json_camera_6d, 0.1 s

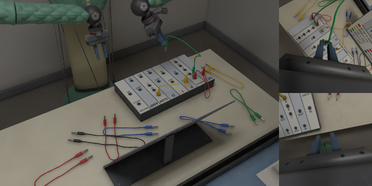R -186 -183 1490, 16 87 47, -85 36 -38, 29. L 120 -248 1456, 56 70 44, -30 67 -68, 13. Camera 1938, 0 -72 -70
{"right": {"position": [-0.186, -0.183, 1.490], "rotation": [0.497, 0.339, -0.799, -0.853, 0.362, -0.376], "gripper": 0.029}, "left": {"position": [0.120, -0.248, 1.456], "rotation": [0.772, -0.253, -0.583, -0.296, 0.669, -0.682], "gripper": 0.013}}

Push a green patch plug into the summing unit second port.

{"right": {"position": [-0.186, -0.184, 1.490], "rotation": [0.497, 0.338, -0.799, -0.852, 0.363, -0.377], "gripper": 0.029}, "left": {"position": [0.098, -0.195, 1.460], "rotation": [0.773, -0.251, -0.582, -0.299, 0.666, -0.683], "gripper": 0.000}}
